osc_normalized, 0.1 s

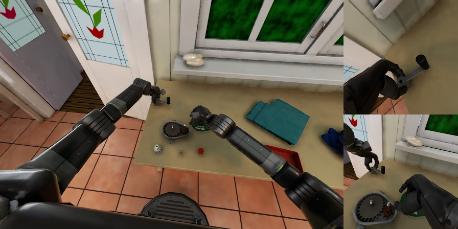R 502 -38 109, 14 47 -87, 99 -4 14, 16, tips 15 25 124, 15 68 125, 6 44 75, -10 40 66, -21 39 60. L 674 184 40, 0 0 -100, -99 17 0, 24, tips 16 -27 124, 24 -65 125, 7 -66 125, -10 -43 56, -22 -42 51. Base. Head 7 51. Camera 75 9 679, 61 8 -79, 12 -99 0

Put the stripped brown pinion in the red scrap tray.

[-0.022, 0.021, 0.010, 0.048, 0.019, -0.102, 0.67, 0.000, 0.000, 0.000, 0.000, 0.000, 0.000, 0.000, 0.000, 0.000, 0.000, 0.000, 0.000, 0.000, 0.000, 0.000, 0.000, 0.000, 0.000, 0.000, 0.000, 0.000, 0.82, 0.000, 0.000, 0.000, 0.000, 0.000, 0.000, 0.000, 0.000, 0.000, 0.000, 0.000, 0.000, 0.000, 0.000, 0.000, 0.000, 0.000, 0.000, 0.000, 0.000]
